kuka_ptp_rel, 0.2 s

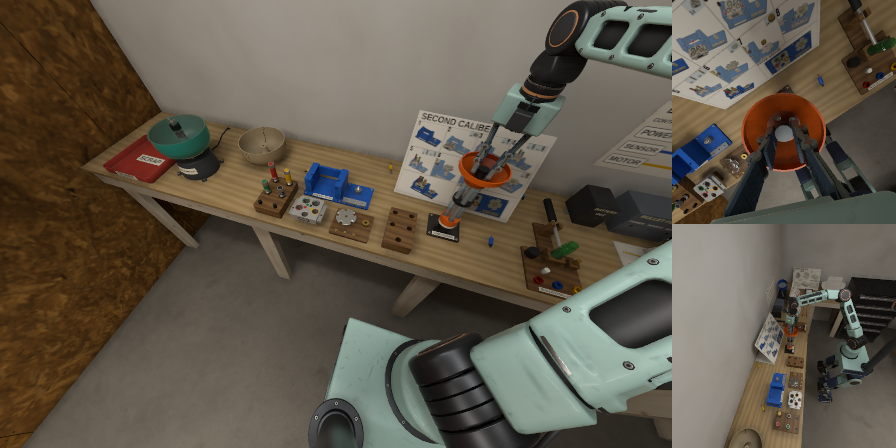R joints 51 40 70 86 -38 81 -139, 540 -68 283, 0 0 -100, -36 -93 0, 26. Torso joints 354. Base. Camera -12 157 679, 54 18 -82, 32 -95 0

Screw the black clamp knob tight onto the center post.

PTP_REL {A1 -1.99, A2 -2.52, A3 -4.47, A4 -0.08, A5 3.11, A6 -1.44, A7 21.17}
GRIP(15.6)
